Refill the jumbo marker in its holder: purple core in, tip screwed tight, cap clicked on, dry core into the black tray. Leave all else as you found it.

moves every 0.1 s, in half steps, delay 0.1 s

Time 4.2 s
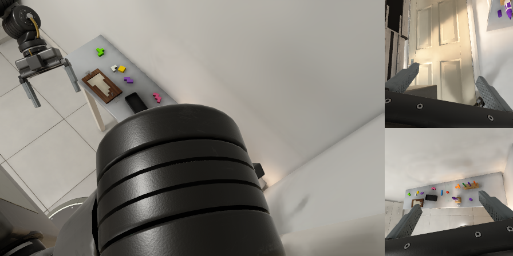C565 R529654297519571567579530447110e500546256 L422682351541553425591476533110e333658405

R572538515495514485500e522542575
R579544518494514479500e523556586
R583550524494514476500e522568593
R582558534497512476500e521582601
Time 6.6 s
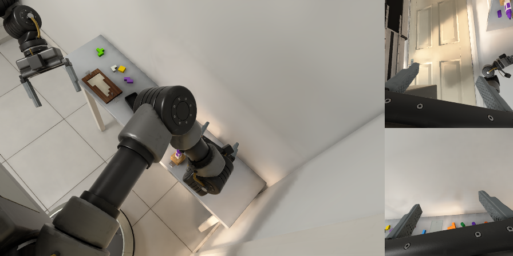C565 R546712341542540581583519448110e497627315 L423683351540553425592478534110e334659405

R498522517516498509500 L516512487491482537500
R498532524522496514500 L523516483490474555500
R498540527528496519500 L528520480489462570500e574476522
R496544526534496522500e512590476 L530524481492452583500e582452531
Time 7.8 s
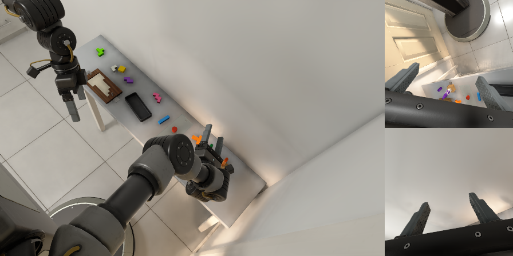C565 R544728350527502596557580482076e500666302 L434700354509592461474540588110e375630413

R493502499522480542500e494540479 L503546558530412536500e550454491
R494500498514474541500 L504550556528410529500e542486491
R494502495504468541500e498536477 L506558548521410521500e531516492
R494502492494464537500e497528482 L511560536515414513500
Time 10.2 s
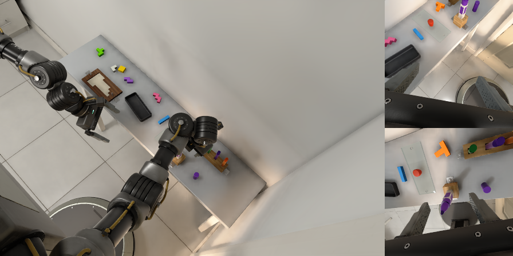C565 R519750343491599509574513434076e482697285 L451745361561579495485506401110e355675400

R467522495484488481500e489516485 L498508509490472494500
R479514497491492489500e494510489 L500504506494482495500
R491508498495496496500e498506493 L502502501497492497500
hold
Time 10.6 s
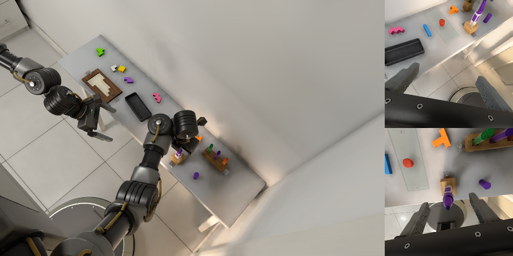C565 R514753342500600500579500438076e481699283 L451746362564577500500500400110e352679397

R500500500 L500500500
hold
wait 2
R500502500500500500468
R500506500
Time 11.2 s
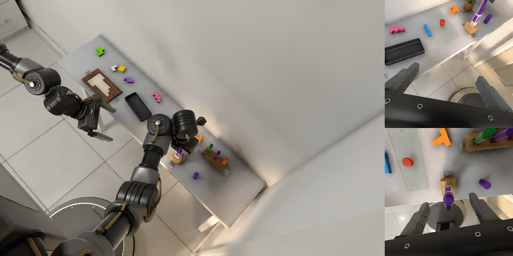C565 R514753342500600500579500438076e481699283 L451746362564577500500500400110e352679397

R500512500
R499518502
R497520500
R497520500
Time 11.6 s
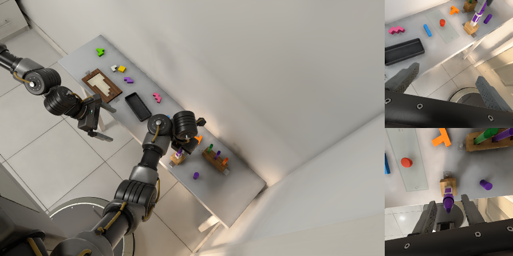C565 R514756343500600500579500438044e478699284 L451746362564577500500500400110e352679397

R498516499
R500510500
hold
hold
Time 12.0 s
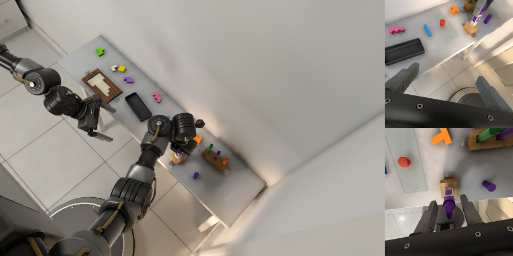C565 R514759343500600500579500438044e476700285 L451746362564577500500500400110e352679397

R500500500
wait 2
R500500500500500500460
R500500500500500500460
R500500500500500500460
hold
R500498500500500500471
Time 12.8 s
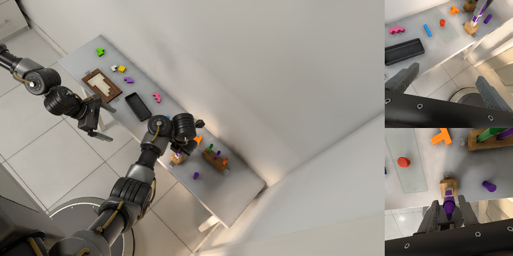C565 R514759343500600500579500438022e476700285 L451746362564577500500500400110e352679397

hold
R500500500500476500500
R500500500500432500500
R498500499500398500500
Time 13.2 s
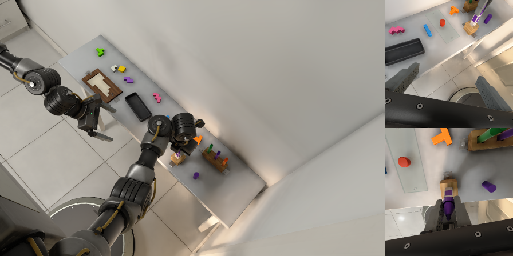C565 R514759343500600500585500447021e477700283 L451746362564577500500500400110e352679397

R498500499502384501500
R498500499502384501500
R498500499502382501500
R500500500500384500500
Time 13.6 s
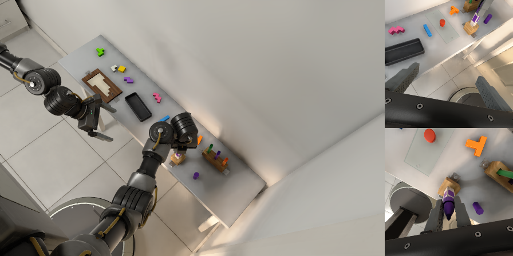C565 R514759343500600500597500524021e477704278 L451746362564577500500500400110e352679397

R499500502500386500500
R500500500500386500500
R500500500502386501500
R500500500502384501500
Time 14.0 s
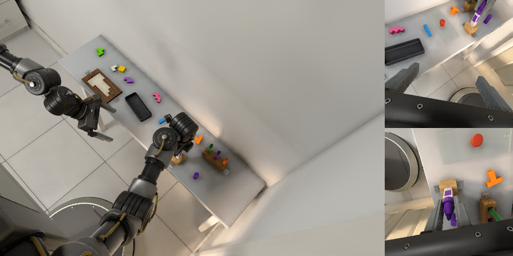C565 R514759343501600500551500586021e477706275 L451746362564577500500500400110e352679397

R500500500502384501500
R500500500500384500500
R499498502500386500500
R499498502500386500500
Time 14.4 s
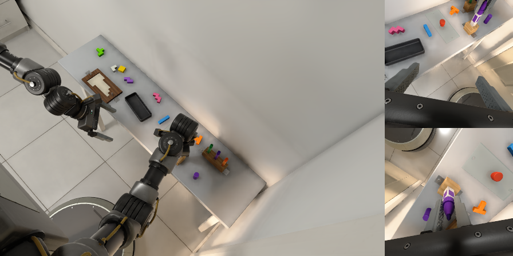C565 R514759343501600500472500596021e477706274 L451746362564577500500500400110e352679397

R500498500500386503500
R500500500500384503500
R499500502500384500500
R497500500500384500500
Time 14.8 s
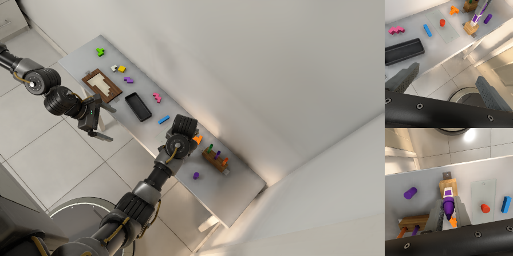C565 R514759343500600500407500538021e478705275 L451746362564577500500500400110e352679397

R498500499500384500500
R500500500500384503500e518484516
R500500500499384502500
R500500500499384502500
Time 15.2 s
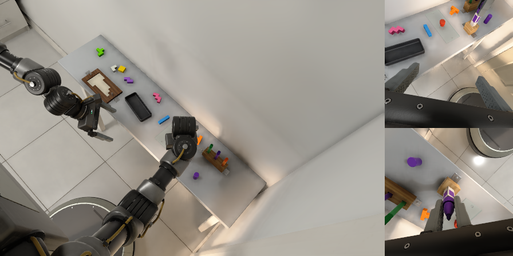C565 R514759343500600500405500469021e482703277 L451746362564577500500500400110e352679397

R500500500502384501500
R500500500502386501500
R500500500500386500500
R500500500500384500500e523484510
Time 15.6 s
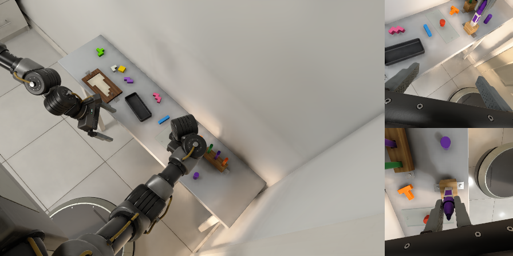C565 R514759343500600500457500410021e487699280 L451746362564577500500500400110e352679397

R500500500499384502500e510492506
R498500499499384502500e502498501
R497500500500386500500e500500500
R498500499502386501500e496502499
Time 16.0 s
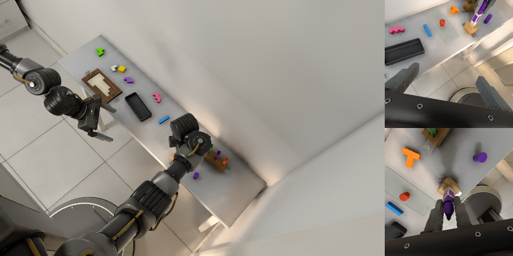C565 R514759343500600500535500407021e489698280 L451746362564577500500500400110e352679397

R500500500502384501500e500500500
R500500500500408500500e502498501
R500500500500452500500
hold
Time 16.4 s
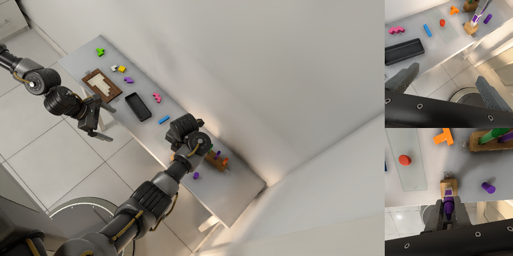C565 R514759343500600500587500451021e489698280 L451746362564577500500500400110e352679397

hold
R500500500500500500510
hold
hold
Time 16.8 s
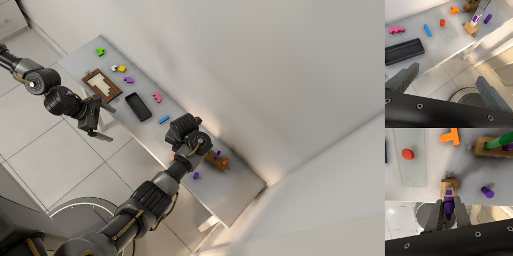C565 R514759343500600500588500453026e489698280 L451746362564577500500500400110e352679397

hold
R500500500500508500500
R500500500500544500500
R500500500500586500500
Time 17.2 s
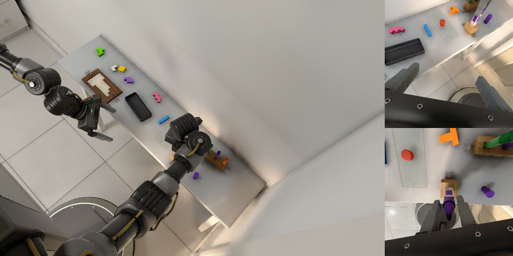C565 R514759343500600500583500444031e488698280 L451746362564577500500500400110e352679397

R498500499500612500500
R497498500500616500500
R498498499500616500500
R500500500500614500500
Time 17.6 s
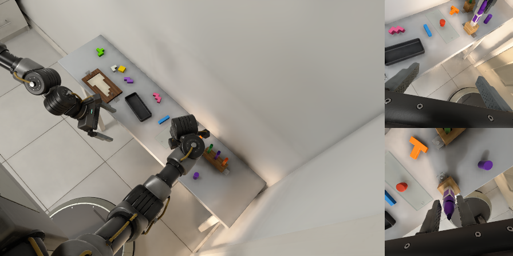C565 R514759343499600500508500400031e482702278 L451746362564577500500500400110e352679397

R500502500500616500500
R500500500500616500500
R498500499498616499500
R500498500498614499500
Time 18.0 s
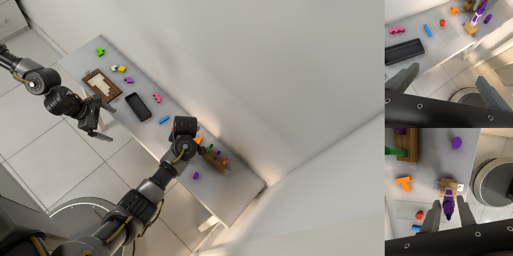C565 R514759343499600500441499419031e478705276 L451746362564577500500500400110e352679397

R500500500498614499500
R500500500501614498500
R500500500501614498500
R500500500500616500500
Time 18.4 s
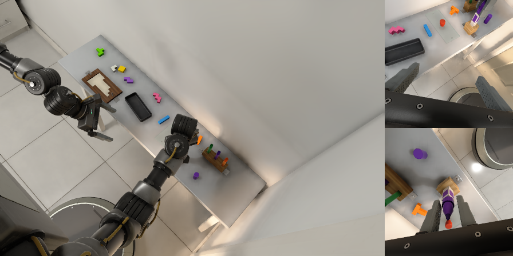C565 R514759343500600500401500485031e477706274 L451746362564577500500500400110e352679397

R500500500500616500500
R500500500500614500500
R500500500500614500500
R500500500500616500500
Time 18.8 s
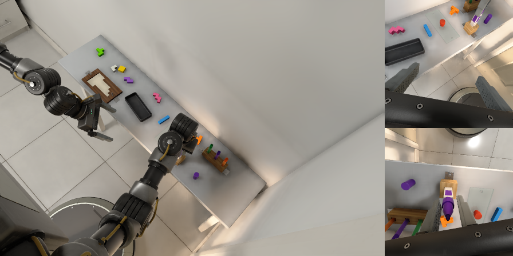C565 R514759343500600500421499561031e477706274 L451746362564577500500500400110e352679397

R500500500500616500500
R500498500500616500500
R500500500499616502500
R500500500499616502500e502484525
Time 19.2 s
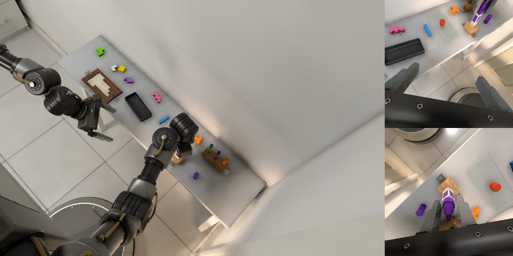C565 R514759343500600500490500600031e477705277 L451746362564577500500500400110e352679397

R500500500500614500500
R500498500498614499500
R498500499498616499500
R500498500500616500500
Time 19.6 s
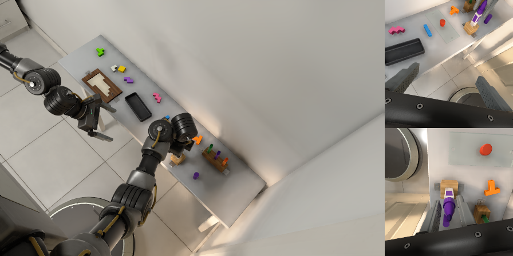C565 R514759343500600500565500576031e477701282 L451746362564577500500500400110e352679397

R500500500500614500500
R500500500499614502500e499486520
R500500500499614502500e499494507
R501500498498616499500e500500500
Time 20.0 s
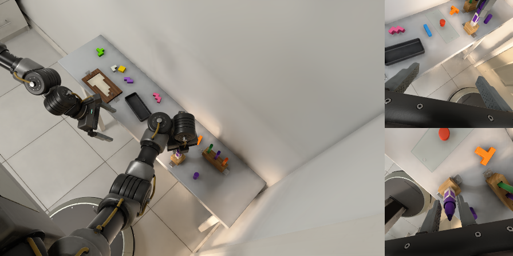C565 R514759343499600500600501506031e476698286 L451746362564577500500500400110e352679397

R501500498498616499500e500500500
R500500500500606500500e503502497
R500500500500570500500
R500500500500530500500
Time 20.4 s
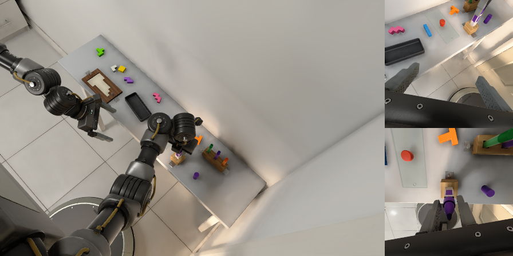C565 R514759343500600500581500441031e476698287 L451746362564577500500500400110e352679397

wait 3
R500498500500500500469
hold
R500500500
hold
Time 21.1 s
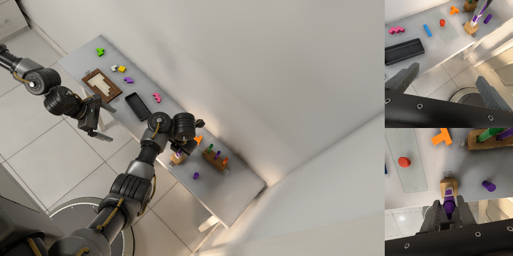C565 R514759343500600500579500439031e476698287 L451746362564577500500500400110e352679397

hold
hold
hold
hold
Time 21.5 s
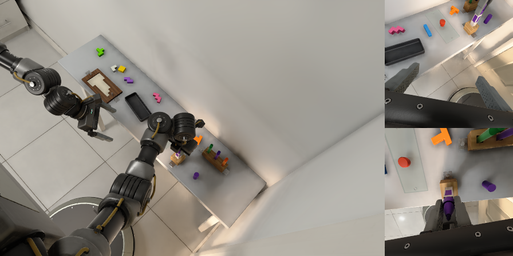C565 R514759343500600500579500439021e476698287 L451746362564577500500500400110e352679397

R500500500500476500500
R500500500500432500500
R500500500500398500500
R498500499502386501500
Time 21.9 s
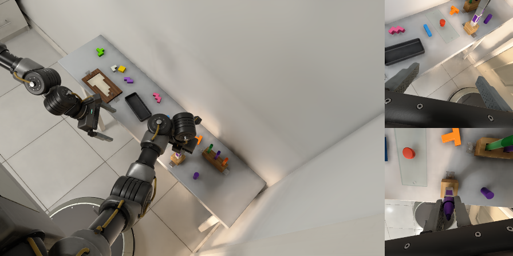C565 R514759343500600499596500474021e477700284 L451746362564577500500500400110e352679397

R500500500502384501500
R500500500502384501500
R500500500502386501500
R500500500502386501500
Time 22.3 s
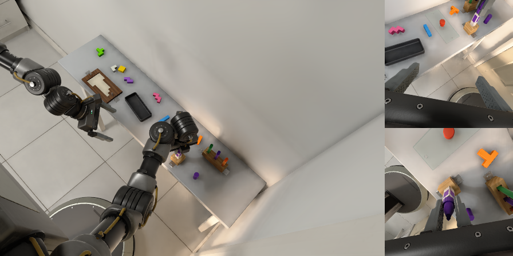C565 R514759343500600499586501551021e477703278 L451746362564577500500500400110e352679397

R500500500503384500500
R500500500503384500500
R500500500502384501500
R500500500500386500500
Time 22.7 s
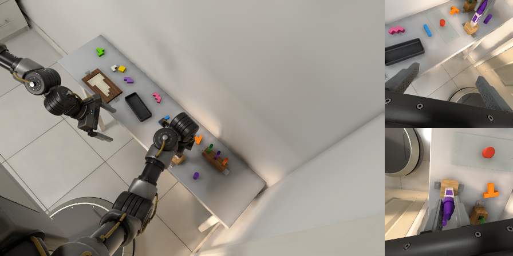C565 R514759343500600500522500598021e477705275 L451746362564577500500500400110e352679397

R500500500500386500500
R500500500502384501500
R500500500502384501500
R499500502502384501500
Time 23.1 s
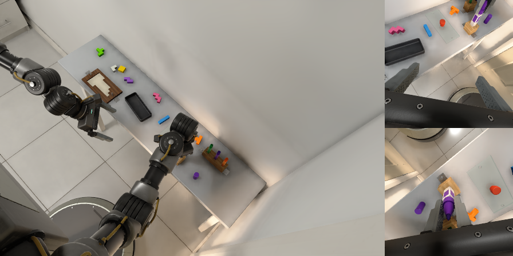C565 R514758342500600500437500578021e477706274 L451746362564577500500500400110e352679397

R499500502500386500500
R499500502500386500500
R500500500502384501500
R500500500502384501500
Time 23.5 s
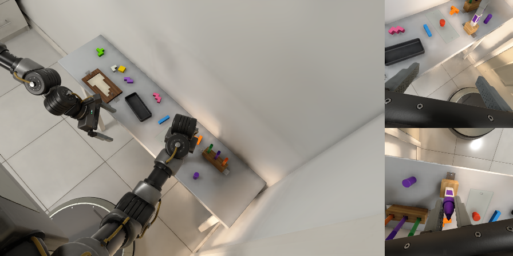C565 R514758342500600500402500518021e478705275 L451746362564577500500500400110e352679397

R499500502502386501500e515486513
R499500502500384500500
R500500500499384502500
R500500500499384502500
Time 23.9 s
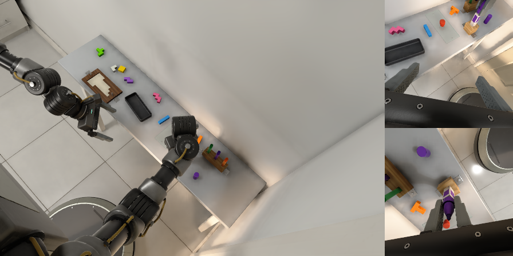C565 R514758343500600500419500441021e482702277 L451746362564577500500500400110e352679397

R500500500500386503500
R500500500502386501500
R500500500502386501500
R500500500500386500500e519488509
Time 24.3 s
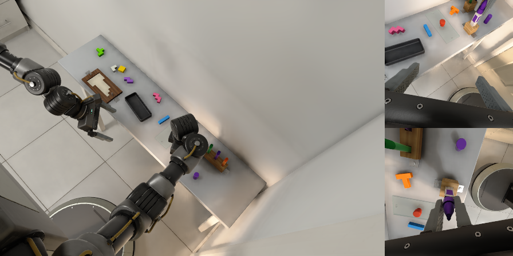C565 R514758343500600500486500401021e487698280 L451746362564577500500500400110e352679397

R500500500500384500500e507494504
R500500500500384500500e497500500
R500500500500384500500e498502499
R500500500500384500500e498502499
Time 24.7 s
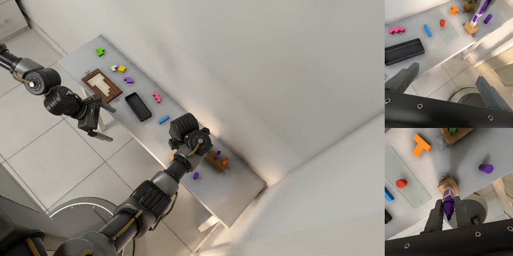C565 R514758343500600500561500421021e488698281 L451746362564577500500500400110e352679397

R500500500500408500500
R499500502502450501500e503498500
hold
hold
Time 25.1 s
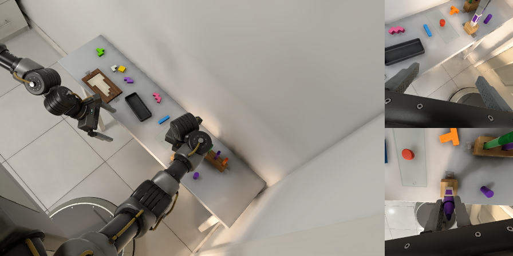C565 R514758343500600500588500453021e488697281 L451746362564577500500500400110e352679397

hold
R500500500500500500510
hold
R500500500
hold
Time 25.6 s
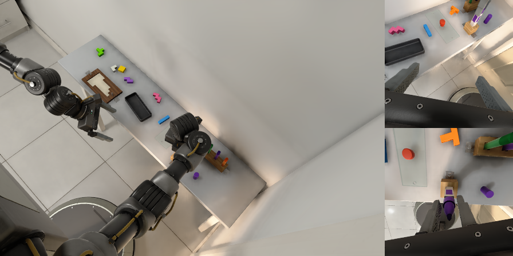C565 R514758343500600499588500453031e488697281 L451746362564577500500500400110e352679397

R500500500502524501500
R500500500500568500500
R498500499500602500500
R498500499500614500500
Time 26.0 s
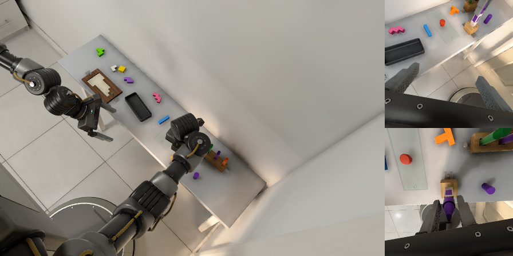C565 R514758343499600500571500430031e485700280 L451746362564577500500500400110e352679397

R498500499501616498500
R500500500498616499500
R500500500498616499500
R502498501500616500500
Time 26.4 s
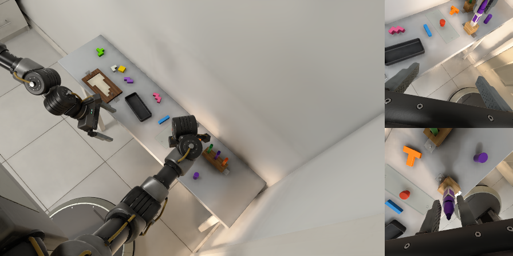C565 R514758343499600500499500400031e480703277 L451746362564577500500500400110e352679397

R498500499501616498500
R498500499500614500500
R498500499500614500500
R500500500500614500500
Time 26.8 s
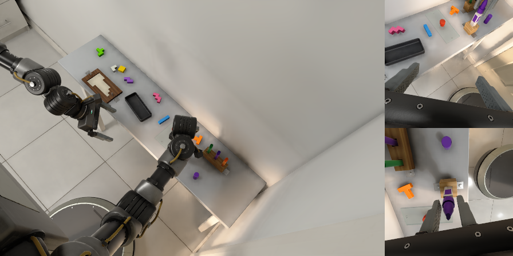C565 R514758342499600500427500432031e477705275 L451746362564577500500500400110e352679397

R500500500498616499500
R502500501498616499500
R500500500500616500500
R500500500500616500500
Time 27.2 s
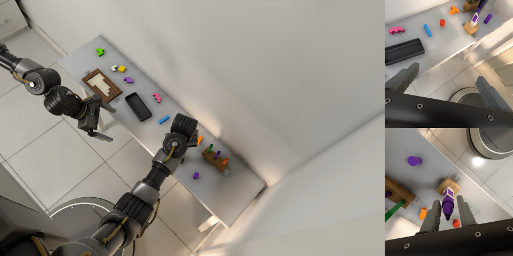C565 R514758343500600500400500506031e477706274 L451746362564577500500500400110e352679397

R500500500500614500500
R500500500500614500500
R500500500500616500500
R500498500500616500500
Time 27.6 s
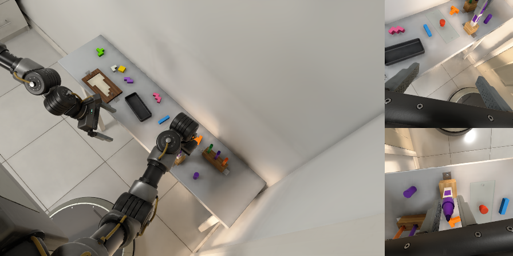C565 R514758343499600500443499582031e477705275 L451746362564577500500500400110e352679397

R500498500500616500500
R500500500500614500500
R500500500500614500500
R500500500499614502500
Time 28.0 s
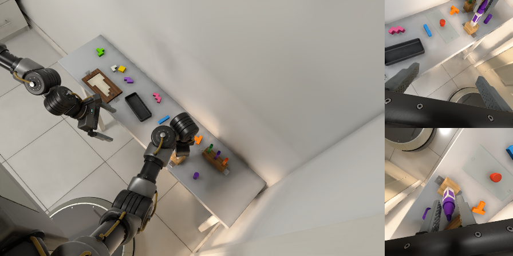C565 R514758343500600501510499599031e477704278 L451746362564577500500500400110e352679397

R500500500499616502500
R500500500497616500500e499476538
R500500500498614499500
R500498500498614499500e495482527
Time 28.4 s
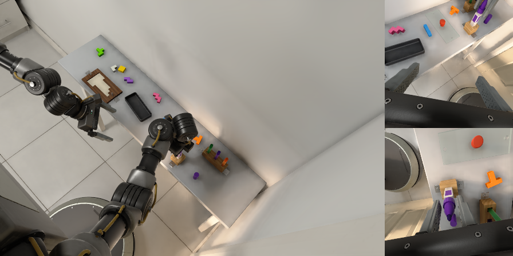C565 R514758343499600500579500561031e477699285 L451746362564577500500500400110e352679397

R498500499500614500500e498490514
R500500500500616500500e500496506
R500500500500616500500e500500500
R501500498500616500500e503500497
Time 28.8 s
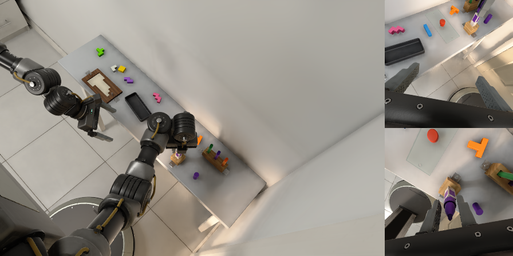C565 R514758343500600500599500486031e476698286 L451746362564577500500500400110e352679397

R500500500500592500500e500498500
R500500500500550500500
hold
hold
